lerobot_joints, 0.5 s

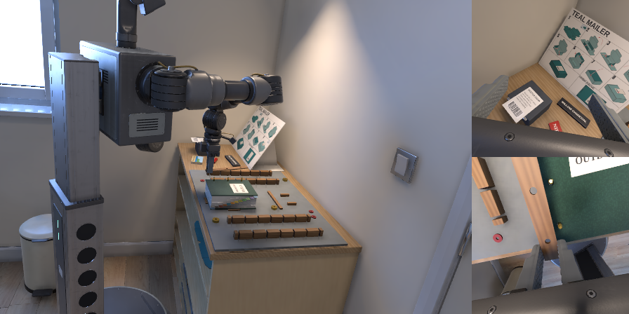R joints 91 5 -110 115 -71 -7 43, 392 -50 119, 0 0 -100, -42 -91 0, 21. L joints 27 -3 19 131 -31 -96 21, 584 342 320, 85 20 -49, 24 -97 2, 110. Torso joints 800. Base. Camera -417 -1123 652, 62 71 -33, 77 -62 12
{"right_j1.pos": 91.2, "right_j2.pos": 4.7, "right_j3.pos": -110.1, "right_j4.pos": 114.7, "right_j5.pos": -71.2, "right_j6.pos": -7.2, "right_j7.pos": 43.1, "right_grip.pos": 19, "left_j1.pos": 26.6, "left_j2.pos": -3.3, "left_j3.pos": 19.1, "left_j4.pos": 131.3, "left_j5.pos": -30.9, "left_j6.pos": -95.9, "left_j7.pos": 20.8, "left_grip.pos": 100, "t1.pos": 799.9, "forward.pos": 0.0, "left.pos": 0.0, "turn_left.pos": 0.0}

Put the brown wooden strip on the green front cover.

{"right_j1.pos": 88.6, "right_j2.pos": 11.2, "right_j3.pos": -109.9, "right_j4.pos": 113.8, "right_j5.pos": -67.6, "right_j6.pos": -4.6, "right_j7.pos": 35.4, "right_grip.pos": 0, "left_j1.pos": 26.6, "left_j2.pos": -3.5, "left_j3.pos": 19.5, "left_j4.pos": 131.3, "left_j5.pos": -30.5, "left_j6.pos": -95.7, "left_j7.pos": 20.1, "left_grip.pos": 100, "t1.pos": 800.0, "forward.pos": 0.1, "left.pos": -0.1, "turn_left.pos": 0.0}
